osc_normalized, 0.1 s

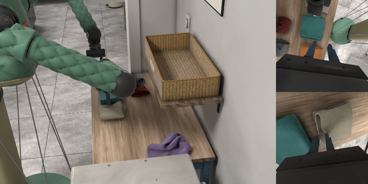R 496 95 820, 0 -30 -95, 1 -95 30, 21. L 449 278 941, 1 -38 -93, -100 -1 0, 38. Base. Camera 495 -1550 1871, 9 85 -52, 99 -12 -3

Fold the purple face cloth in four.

[-0.001, 0.021, 0.016, 0.026, -0.010, 0.000, 0.52, 0.000, 0.000, 0.000, 0.000, 0.000, 0.000, 0.31, 0.000, 0.000, 0.000]
